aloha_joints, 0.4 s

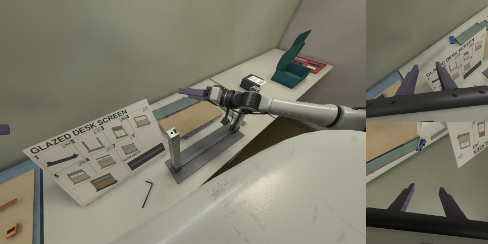R joints -6 75 -14 122 -148 7 -98, 532 -262 244, 84 49 -25, -19 69 70, 70. L joints 66 74 -39 124 -98 79 24, 492 284 359, 61 -24 -75, -38 -93 0, 50. Torso joints 399. Base. Head -28 50. Camera 138 -36 584, 57 -30 -77, -47 -88 0
[1.145, 1.298, -0.684, 2.161, -1.703, 1.373, 0.426, 0.39, -0.099, 1.312, -0.239, 2.124, -2.579, 0.130, -1.717, 0.55, 0.399, 0.000, 0.000, 0.000, -0.487, 0.872]

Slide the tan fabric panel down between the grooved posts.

[1.148, 1.298, -0.684, 2.160, -1.703, 1.374, 0.425, 0.39, -0.215, 0.997, -0.086, 2.117, -2.514, 0.256, -1.789, 0.55, 0.398, 0.000, 0.000, 0.000, -0.486, 0.872]
